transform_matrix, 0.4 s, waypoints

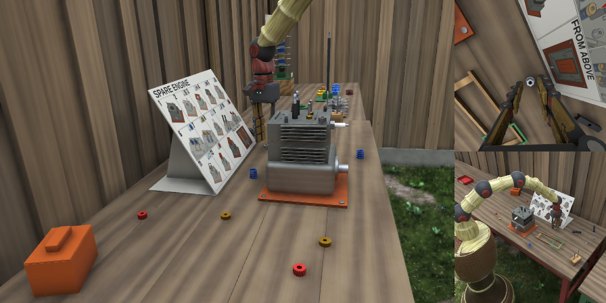R 690 -316 45, 0 0 -100, 92 -38 0, 30. Base. Camera 446 755 381, 32 -89 -33, -95 -31 -7
matrix: 0.382 0.924 -0.005 0.690 0.924 -0.382 0.001 -0.316 -0.001 -0.005 -1.000 0.045; gripper: 0.030
base: 0.000 0.000 0.000

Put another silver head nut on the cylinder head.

matrix: 0.361 0.933 -0.007 0.689 0.933 -0.361 0.003 -0.316 0.000 -0.007 -1.000 0.023
